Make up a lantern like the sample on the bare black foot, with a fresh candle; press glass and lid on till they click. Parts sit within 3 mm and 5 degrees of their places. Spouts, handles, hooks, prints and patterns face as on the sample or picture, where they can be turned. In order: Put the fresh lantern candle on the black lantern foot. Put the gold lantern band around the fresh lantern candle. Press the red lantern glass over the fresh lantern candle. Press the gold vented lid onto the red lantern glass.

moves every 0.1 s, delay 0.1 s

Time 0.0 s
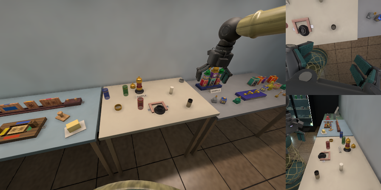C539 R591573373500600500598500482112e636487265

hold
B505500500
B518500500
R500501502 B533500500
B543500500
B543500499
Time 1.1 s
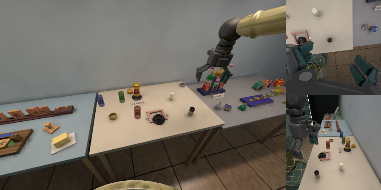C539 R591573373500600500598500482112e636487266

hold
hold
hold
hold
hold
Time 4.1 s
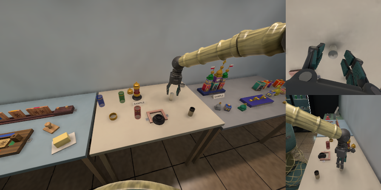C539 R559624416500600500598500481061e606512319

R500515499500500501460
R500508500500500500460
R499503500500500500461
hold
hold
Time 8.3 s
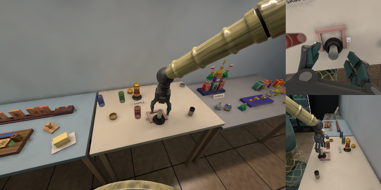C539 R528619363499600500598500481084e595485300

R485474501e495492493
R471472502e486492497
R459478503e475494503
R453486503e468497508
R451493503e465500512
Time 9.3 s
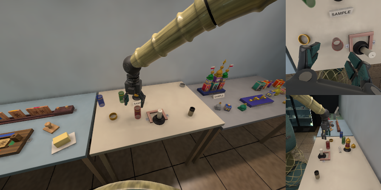C539 R486607366500600500598500481084e568483305

R453518503e461514516
R455522503e461517516
R457525503e461518515
R460528503e462520515
R466530503e467521514
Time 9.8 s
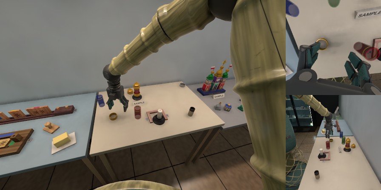C539 R461619367500600499598500481084e546491314

R475530502e473520512
R486525501e482515509
R494518501e490510506
R498509500e496505503
R500503500
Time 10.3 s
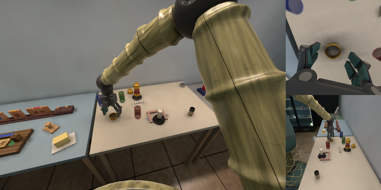C539 R451632368500600500598500481084e532500319

hold
hold
R500506500
R499511501
R499512501
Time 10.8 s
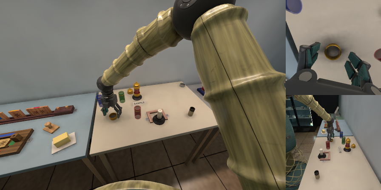C539 R451634368500600500598500481084e532501320

R499510501500500500460
R500506500
R500503500
hold
hold
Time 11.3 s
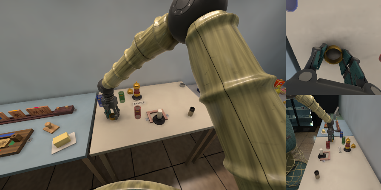C539 R451638368500600500598500481050e530504321

hold
R501490499500500500493
R503479499
R512468499e519483491
R523463499e529479489
R533462498e536476486
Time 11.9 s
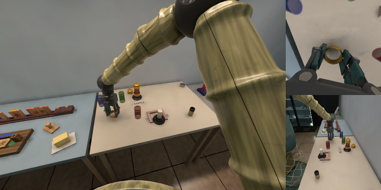C539 R453629368500600500598500481049e534499319

R538466497e538478485
R542470497e540480484
R544473497e541482484
R546476497500500499500e541484483
R548479496e541486483
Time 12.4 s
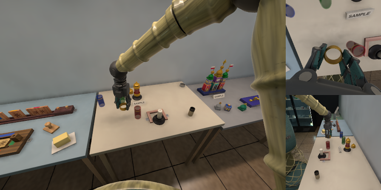C539 R474611367499600500598501481049e556487310

R549482497e541488483
R550486497e541491483
R551491497e540494483
R551495497e539496483
R551501497e537499485
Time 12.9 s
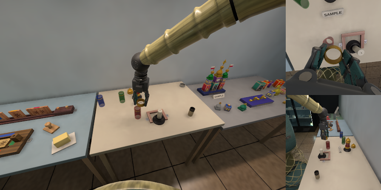C539 R501603365500600500598500481049e579481301

R550508497e534502488
R543516497e528505494
R533522497
R519522498
R508517499
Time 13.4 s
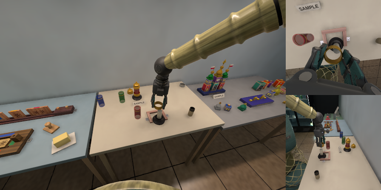C539 R526609364500600500598500481049e597482296

R501509500
R500503500
R500500500
hold
hold
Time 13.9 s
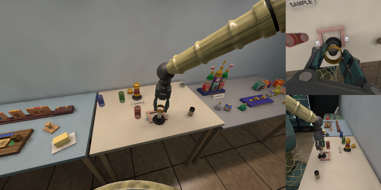C539 R528614363500600500598500481049e596483297

hold
hold
R499499501
hold
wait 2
R500509499
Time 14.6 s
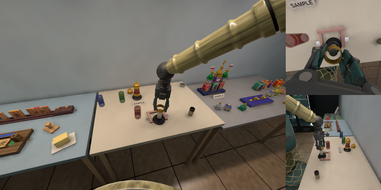C539 R528613364500600500598500481049e596483297

R500519499e498507510
R499526500
R500528500
R499524499
R499519499
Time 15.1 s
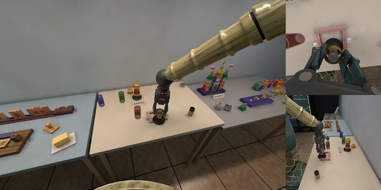C539 R528624364500600500598500481049e594487303

R500514499
R500510499e500506506
R500505499e503505504
R500502500e501502501
Re499501501
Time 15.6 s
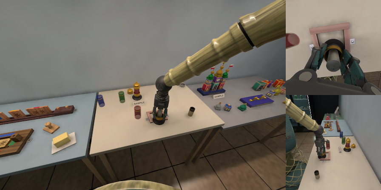C539 R528631363500600500598500481049e592489306

hold
R500502500500500500526
R500501500
R500500500
hold
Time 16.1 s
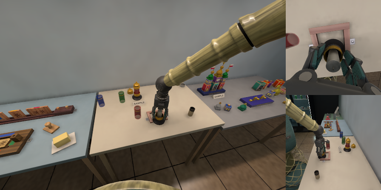C539 R528631363500600500598500481070e592489307

R499497500
R499488500
R498477500
R493464501
R485456504e503487484
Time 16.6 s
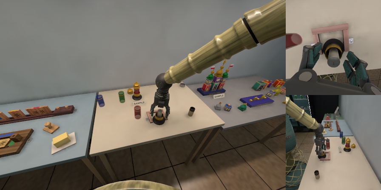C539 R528626363500600500598500481075e593487304

R472458507e493491492
R461467508e480493500
R452480509e469497509
R448492510e463502515
R453507509e463507519
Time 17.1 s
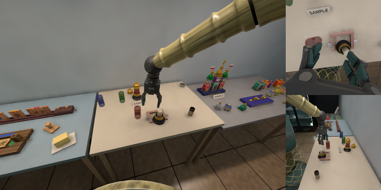C539 R511606367500600500598500481075e585482301

R461518507
R475521505
R487518502
R496510500
hold
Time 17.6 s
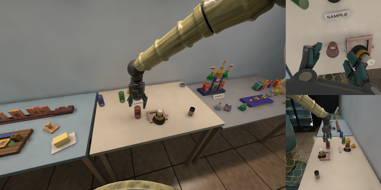C539 R493614370501600500598499481075e569487309

hold
hold
hold
R501500500
hold
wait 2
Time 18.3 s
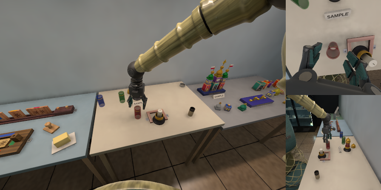C539 R493615370500600500598500481075e569487310

R500507499
R500514499
R500519499e498509509
R499520499e498510510
R499517499e496507508
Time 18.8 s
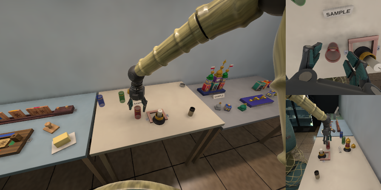C539 R493621369500600500598500481075e568489312

R500513500500500500460e496505505
R500507500500500501460e498503503
R500503500500500501460
R500500500500500500461
hold
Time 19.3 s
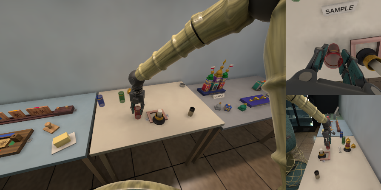C539 R493626370499600500598500481041e566491315

hold
hold
R501491500
R502480500
R506469499
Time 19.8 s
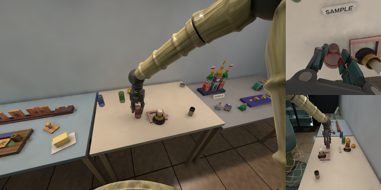C539 R493623369500600500598500481041e567491314

R512462497e521486481
R520459496e529485478
R527460495e531485476
R532464494e532486475
R536470493e534489475
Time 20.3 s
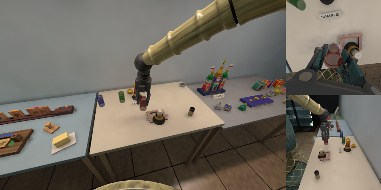C539 R503603368499600500598501481041e579483303

R540478493e535493476
R543488492e534496478
R539502493e528500486
R531513494e520503494
R518518497500500499500e510505501
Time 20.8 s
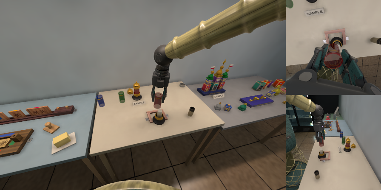C539 R525596364499600500598501481041e598479291

R507516499
R501509499
R499502500
hold
hold
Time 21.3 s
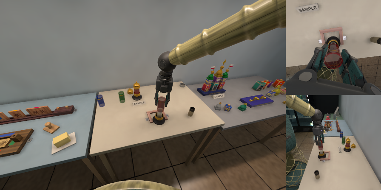C539 R528602363500600500598500481041e600481292

R499509500
R499519500
R499525500
R500525500e496508513
R500521499e498508511
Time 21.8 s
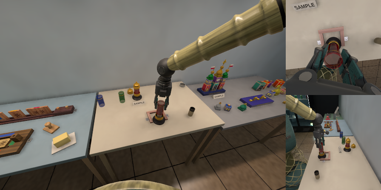C539 R528610363500600500598500481041e598482295

R499515499
R499513499
R500512500
R500511500
R500510500
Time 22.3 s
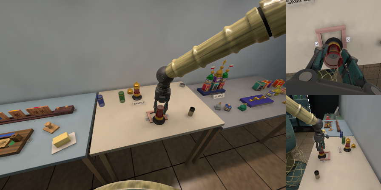C539 R528619363500600500598500481041e596485300

R500510500
R500510500
R500513499
R500517499
R500515500
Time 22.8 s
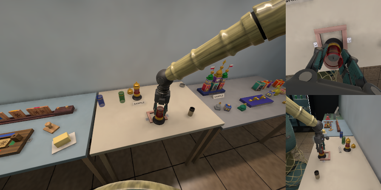C539 R528622364500600501598500481042e595486302

hold
hold
hold
R500504500e504504502
R500500500e505502501
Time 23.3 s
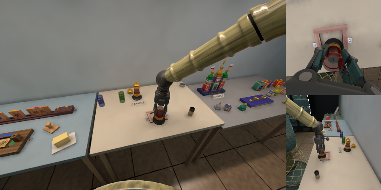C539 R528624364500600500598500481041e594487303

R500496500e503499499
R500493500e501497497
R499493499
hold
hold
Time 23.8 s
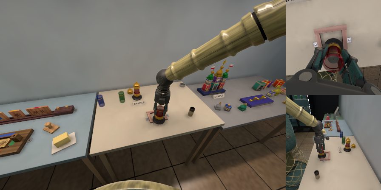C539 R528622363500600500598500481041e595487302

hold
R500499500
hold
R500501500
R500506500
R500506500500500500523
hold
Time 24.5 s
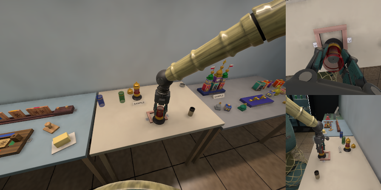C539 R528623363500600500598500481041e595487303

hold
hold
R499494500
R499484500
R497472503
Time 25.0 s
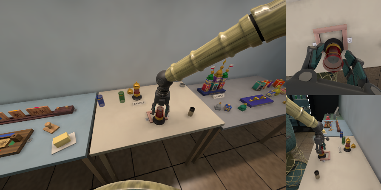C539 R528623363500600500598500481064e595487302

R494462510e506493488
R489460520500501500500e501496495
R482466529500503500500e490500505
R477474537499505500500
R474482541499507500500
